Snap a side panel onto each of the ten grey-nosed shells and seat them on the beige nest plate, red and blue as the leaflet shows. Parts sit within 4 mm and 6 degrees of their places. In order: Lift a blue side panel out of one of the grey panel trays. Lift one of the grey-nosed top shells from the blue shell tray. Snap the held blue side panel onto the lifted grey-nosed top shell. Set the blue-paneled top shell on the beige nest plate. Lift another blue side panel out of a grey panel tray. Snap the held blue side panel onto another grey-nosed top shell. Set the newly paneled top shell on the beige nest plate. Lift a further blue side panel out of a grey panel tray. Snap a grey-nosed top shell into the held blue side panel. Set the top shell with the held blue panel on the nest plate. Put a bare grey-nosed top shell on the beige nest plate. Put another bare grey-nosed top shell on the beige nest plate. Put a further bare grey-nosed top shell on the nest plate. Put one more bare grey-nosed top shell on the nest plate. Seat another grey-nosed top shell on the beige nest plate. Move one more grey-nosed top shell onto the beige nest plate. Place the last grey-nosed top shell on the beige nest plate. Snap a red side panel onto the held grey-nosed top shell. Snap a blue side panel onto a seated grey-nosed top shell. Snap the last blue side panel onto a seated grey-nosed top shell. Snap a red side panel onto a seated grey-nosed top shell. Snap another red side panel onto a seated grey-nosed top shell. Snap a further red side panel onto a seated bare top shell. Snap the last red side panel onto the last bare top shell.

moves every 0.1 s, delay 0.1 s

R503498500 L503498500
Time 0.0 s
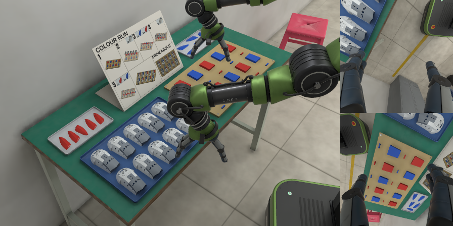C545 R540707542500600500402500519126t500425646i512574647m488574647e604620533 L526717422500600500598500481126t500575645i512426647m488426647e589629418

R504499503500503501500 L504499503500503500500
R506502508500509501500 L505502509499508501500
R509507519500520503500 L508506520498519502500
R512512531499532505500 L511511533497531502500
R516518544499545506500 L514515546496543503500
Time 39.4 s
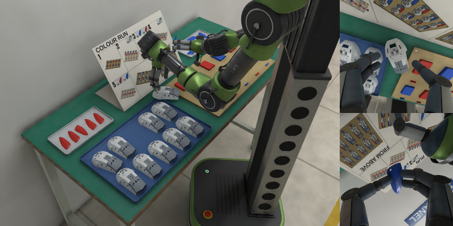C545 R504715572409522535459441430017t500482629i512517630m488517630e615684593 L489742544502600493546505588067t500543645i512458646m488459646e540696472

L501516497499500500500
L501522496
L501526496
L502528496
L501524496
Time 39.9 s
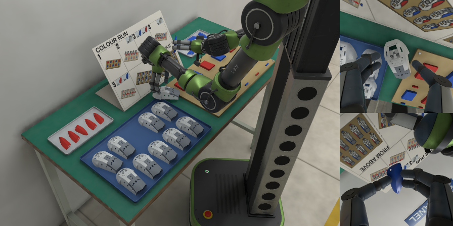C545 R504715572409522535459441430017t500482629i512517630m488517630e615684593 L489750543502600492546506588067t500543645i512458646m488459646e541697471

L501520497
L501514497
L501509498
hold
hold
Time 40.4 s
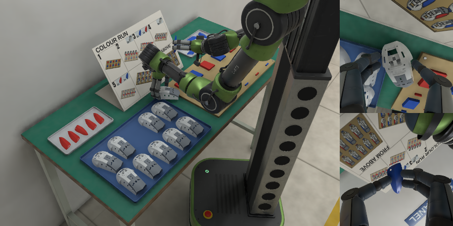C545 R504715572409522535459441430017t500482629i512517630m488517630e615684593 L489756542502600492546506588067t500543645i512458646m488459646e541697471

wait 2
Lt500495500i500505500m500505500
hold
Lt500495500i500505500m500505500
Lt500499500i500505500m500505500
Lt500494500
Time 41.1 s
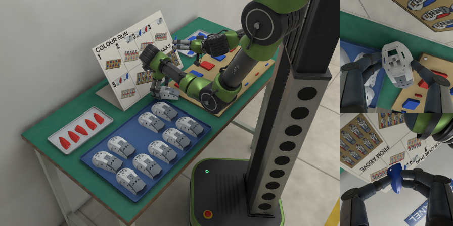C545 R504715572409522535459441430017t500482629i512517630m488517630e615684593 L489756542502600492546506588060t500539645i512462647m488463646e541697471

Lt500481496i500513498m500513498
Lt500469491i500522495m500522495
Lt500467489i500525494m500525494
L501497499t500468489i500527493m500528493
L501494499t500469490m500529493
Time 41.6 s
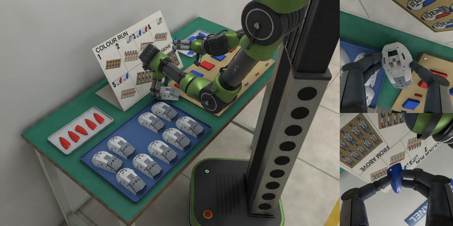C545 R504715572409522535459441430017t500482629i512517630m488517630e615684593 L489756542502600492546506588054t500535644i512464646m488463646e541697471

L500486499499499501500
L500477500
L500468500
L501462500
L501463499
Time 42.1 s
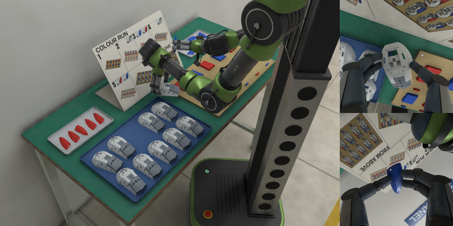C545 R504715572409522535459441430017t500482629i512517630m488517630e615684593 L489747543501600491545507589054t500535644i512464646m488463646e541697471

L501469499
L501479499
L501488499
hold
hold
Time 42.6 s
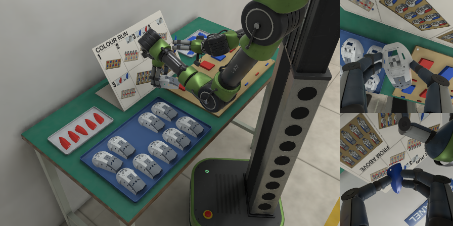C545 R504715572409522535459441430017t500482629i512517630m488517630e615684593 L489739543502600491545508589054t500535644i512464646m488463646e541696472

hold
hold
L498498499501504502500
L495496499502510505500
L489493498504519511500
L483491497507529516500
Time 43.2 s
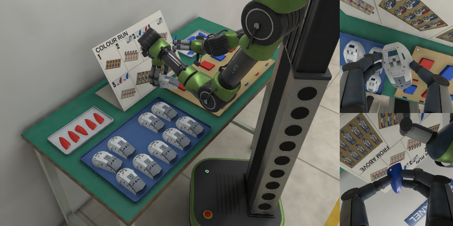C545 R504715572409522535459441430017t500482629i512517630m488517630e615684593 L488738543496600492552508585054t500535644i512464646m488463646e540696472

L477489496509538521500
R501500499 L473487495510544524500
R501500501501498498500 L471486495511547527500
R499501504503496496500 L470486495511549527500
R494502508504491491500 L471487495510550528500
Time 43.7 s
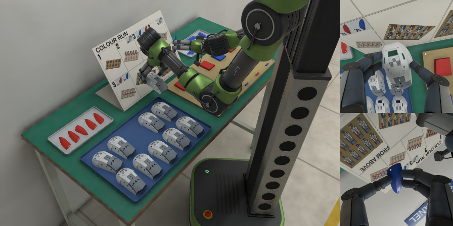C545 R504715572409523534459443429017t500482629i512517630m488517630e616684592 L476734542467593516586522546054t500535644i512464646m488464646e542698468

R487502509505485486500 L473487496509550528500
R476500505505478481500 L482491498504551529500
R466496498503472477500 L491493499499552530500
R455490489501468475500 L503497502492552532500
R446486483499466475500 L513500504487552534500t500470491m500528493
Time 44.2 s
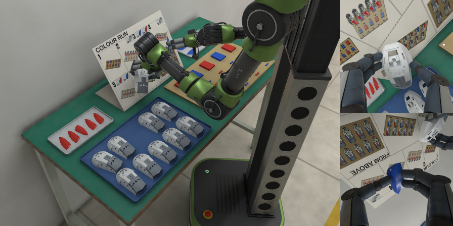C545 R494716572411545510468455417017t500482629i512517630m488517630e622687566 L469730542456576547582556487054t500535644i512464646m488464646e544699465

R441483478497465474500 L519503506483552536500
R442484476495464474500 L523504507481552537500
R455486477494466475500t500502499 L524504507480552537500
R473489481493469476500 L525504507480551538500
R500494488491474479500 L525504506480551538500
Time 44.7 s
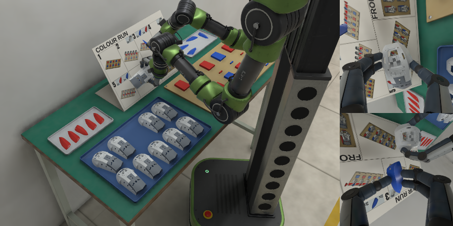C545 R474712563435571472492457410017t500483629i512517630m488517630e587702556 L476732545459568560519571432054t500535644i512464646m488464646e553701461

R523500494490480482500 L525503506481551538500
R535508497490486486500 L523503505482548536500
R536515496491490490500 L521503505484543532500
R524520493493494494500 L517502504487534526500
R510523489496497496500 L512502502491525519500t500471492i500525494
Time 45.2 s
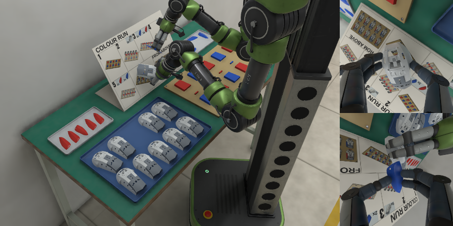C545 R484715561457576452501447415017t500483629i512517630m488517630e583702554 L485733548468567567445545429054t500535644i512464646m488464646e561703453

R500520489 L507501501495515511500
R497515490
R498509494
hold
hold
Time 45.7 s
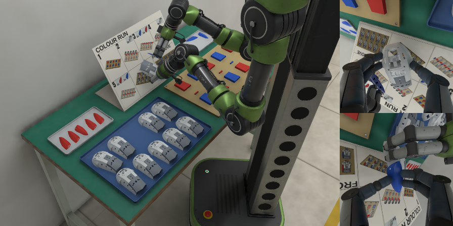C545 R484721558459576450501446416017t500483629i512517630m488517630e585702554 L486733548471567568433536435054t500535644i512465646m488464646e563703451

hold
hold
hold
hold
R500499500
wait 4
R499502498499500499500 Lt500470491m500528492
R497505496498501499500
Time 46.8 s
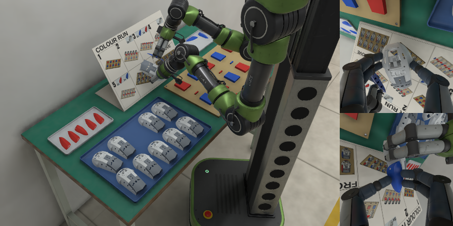C545 R484721558459576450501446416017t500483629i512517630m488517630e585702554 L487733548471567568433536435054t500535644i512465646m488464646e563703451

R494509493498502498500 Lt500469490i500526493
R492511491498502497500
R492511490
R493510491499501498500
R495508492
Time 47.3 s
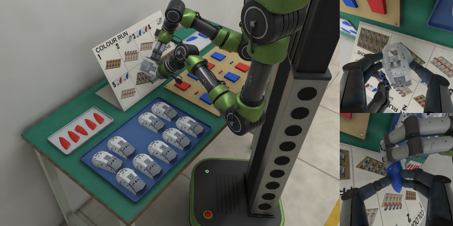C545 R481725555460576449497444417017t500483629i512517630m488517630e582702555 L487733548471567568433536435054t500535644i512465646m488464646e563703451

R496507493500500499500
R498505494
R499504495
R500501497500500500500
R502499500500500501500
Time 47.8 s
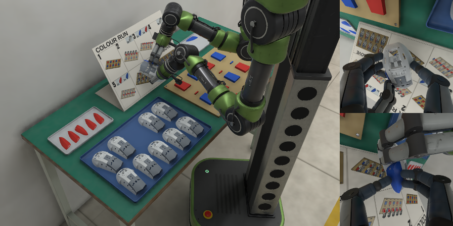C545 R480727553461577449497444417017t500483629i512516630m488517630e582702556 L486734547471568568433536435054t500536644i512466646m488465646e563703451

R503497502499501502500
R504496503
hold
R502498501500501501500
hold
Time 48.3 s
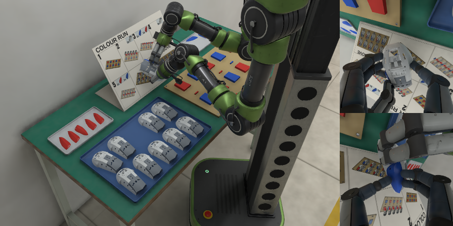C545 R480726554459576449497443418017t500483629i512517630m488517630e583702555 L487733548471567568433536435053t500536644i512466646m488465646e563703451

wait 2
Ri500499500m500499500 Lt500470492i500523495m500525494
Rt500501500 Lt500473493i500520495m500523494
Rt500499500i500501500m500501500 Lt500475495i500518496m500521495
Rt500498500i500502500m500502500 Lt500477495i500517496m500520495
Rt500496500i500504500m500504500 Lt500478496i500516497m500519496
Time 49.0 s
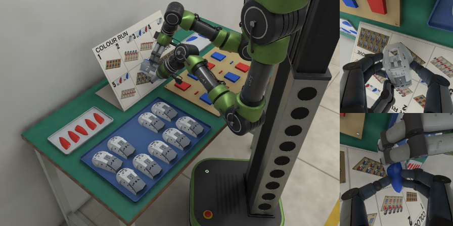C545 R480726554459576449496443418018t500482629i512518631m488518631e583702555 L487733548471567568433536435054t500536645i512465646m488465646e563703451

Rt500495500i500505500m500505500 Lt500479496
Rt500495500i500506500m500505500 Li500515497m500518496
Ri500504500m500503500 Lt500479496
Rt500498500i500502500 Lt500480496m500517496
Li500514497
R502499500
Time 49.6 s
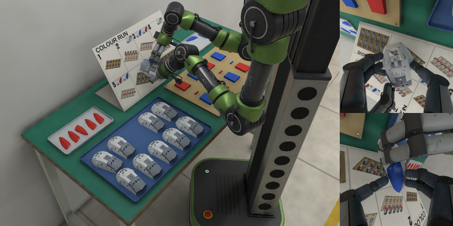C545 R480726554459576449496443418030t500476629i512524631m488523631e583702555 L487733548471567568433536435054t500537645i512465646m488465646e563703451

R503496502
R505491505
R505482508499498501500
R504473511497496503500
R495461511494493507500
R484451509491489511500
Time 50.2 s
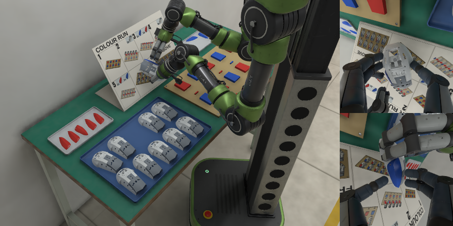C545 R481720557458574447499442419030t500476629i512524631m488523631e581702555 L487733548471567568433536435054t500537645i512465646m488465646e563703451

R470442503487484516500
R459437499484480520500
R451434495482478522500
R447433493481477523500 L502499500
R445435491482479521500 L506499501499502501500
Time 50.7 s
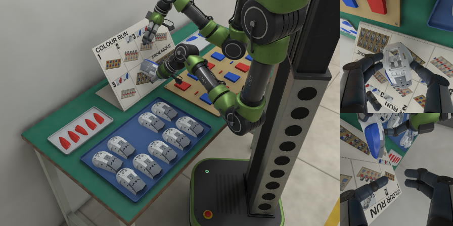C545 R468697557459552425531431435031t500476629i512524631m488523631e560703561 L487733548471567568433536435054t500537645i512465646m488465646e563703451

R443439488484482517500 L513499502499504503500
R438450482490489509500 L528500505497510505500
R433461475496496501500 L544500508496516508500
R427474468503504491500 L562501513494523511500
R424483463508510485500 L576501516493528513500
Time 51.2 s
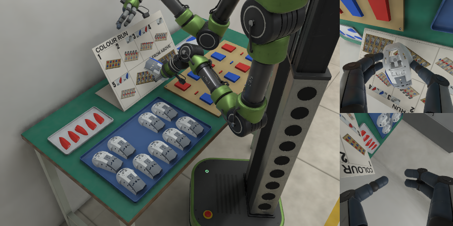C545 R444677550468534411551428454031t500476629i512524631m488523631e534695569 L495733551474568569424530442054t500537645i512465646m488465646e565703447

R427489463511513482500 L585501518492531515500
R434492465512514482500 L587501519492532515500
R449495472510512485500 L582502520490529512500
R464496480507509489500 L573505521486523508500
R480498489 L555508523480512503500
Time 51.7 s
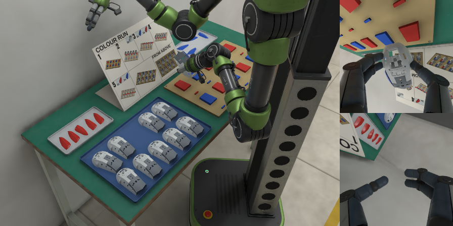C545 R418674537465552422527426439031t500476629i512524631m488523631e510682563 L527734558488573567404508474054t500536645i512465646m488465646e566703442

R490498495 L536511524473501498500
L518514526467490493500
L506516526463482489500
R501500500501500500500 L500515525463478489500
L497513522466478489500
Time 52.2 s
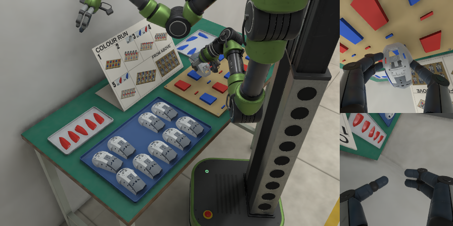C545 R414674536465555424523426436031t500476629i512524631m488523631e508680562 L538741567492594534406504467054t500536645i512465646m488465646e564699473

L497509516473483492500
L497505510480487494500
L498502505
hold
hold
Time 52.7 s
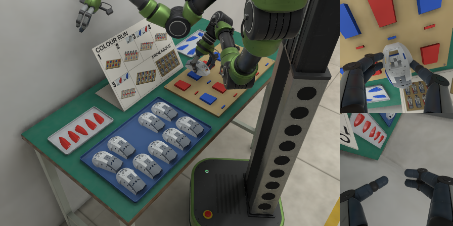C545 R414674536465555424523427436031t500476629i512524631m488523631e508680561 L536744572498600503414500448054t500536645i512466646m488465646e561691494

hold
R501499499
L501500499500500500500t500481497i500513498
hold
L501499499
L501499499
Lt500482497m500516497
Li500512498m500515497
Lt500483497
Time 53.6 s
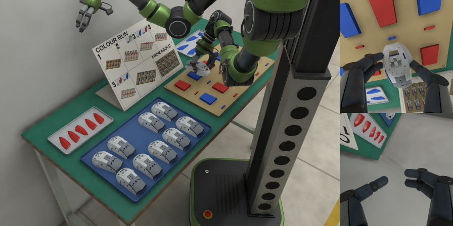C545 R414674536465555424523427436031t500476629i512524631m488523631e508679562 L536744572498600502415499448054t500536646i512465646m488465646e561690494

hold
L501502499
L501506499
L502513499500500501500
L502518500
L503522500499500501500
L502523500499499501500
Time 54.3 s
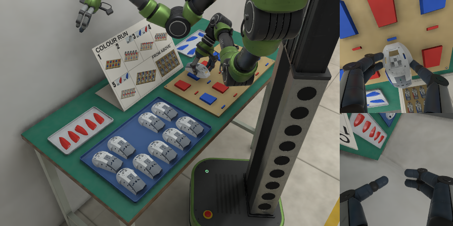C545 R414674536465555424523427436031t500476629i512524631m488523631e508679562 L536749573497600502415499448054t500536646i512465646m488465646e561690495

L502520499
L501516499500500501500
L501511498
L501507499
hold
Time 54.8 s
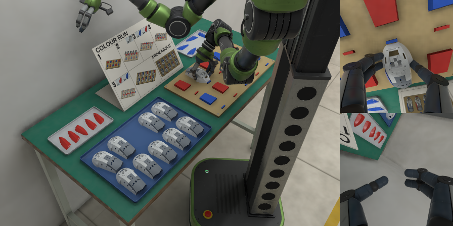C545 R414674536465555424523427436031t500476629i512524631m488523631e508679562 L537756573497600501415498448054t500536646i512465646m488465646e561689496

hold
L501500499
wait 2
Lt500491499i500506500m500507499
Lt500501500i500501500m500501500
Lt500502500i500499500m500499500
Lt500503500i500497500m500497500
Lt500503500i500496500m500496500
Lt500504500i500494500m500495500
Li500496500
hold
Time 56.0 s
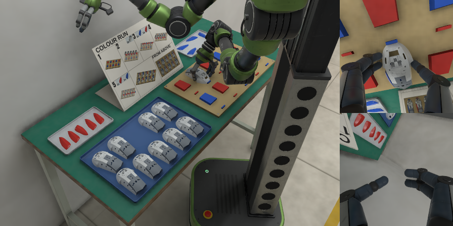C545 R414674536465555424523427436031t500476629i512524631m488523631e508680562 L537756573497600501415498448065t500542646i512460646m488460646e561689496

Li500499500
hold
L501496499
L500490499
L500480497501502500500
L499468494502504501500
L496462485504507505500
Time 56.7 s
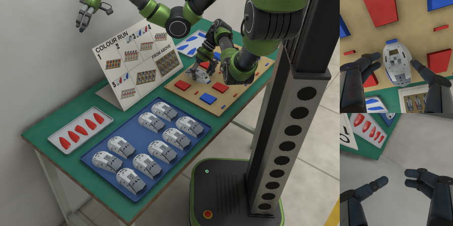C545 R414674536465555424523427436031t500476629i512524631m488523631e508679562 L537753572496600501414498449067t500543646i512459646m488459646e561690494

L491461471506510510500
R503499501500501500500 L484469452508514517500
R507500506 L478478434510518524500
R514502516500503501500 L472486421511519529500
R524505530501505502500 L468491415512519530500
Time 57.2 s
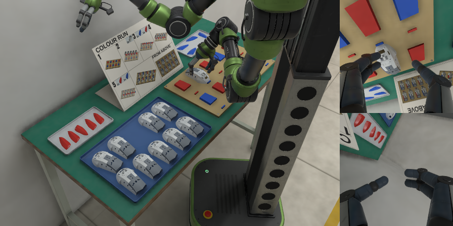C545 R415674537464555425522427436031t500476629i512524631m488523631e509681562 L531741558480597513408486463067t500543646i512459646m488458646e564701467

R535508544501508503500 L460494417509514524500
R544511558501510504500 L452497424505506514500
R550513566501511504500 L441501434500495502500
R554514571501511504500 L432505443495484489500
R555514573501512504500 L425507449492476480500
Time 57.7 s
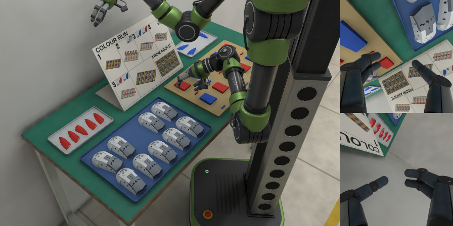C545 R428678557453554430518428433031t500476629i512524631m488523631e524690569 L513739528462589523410469471067t500543646i512459646m488458646e568702437

R555514573501512505500 L420508452490471474500
R555514573501512505500 L421509455490470472500
R555514572501512505500 L425508458490472473500
R555514571501512504500 L436507464492476477500
R555514571501512504500 L451504472494482483500
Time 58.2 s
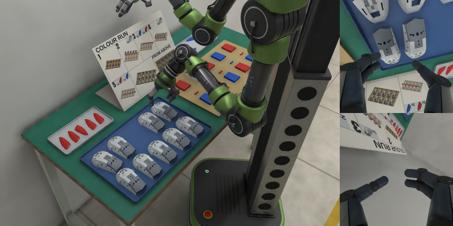C545 R448683586439551439511430430031t500476629i512524631m488523631e543698574 L485743510490599503419493441067t500543646i512459646m488458646e558702455

R555514571501512504500 L468502481496488489500
R556513571501512504500 L483500489497493494500
R556513571501512504500
R556514570501512504500
R556518568502512501500
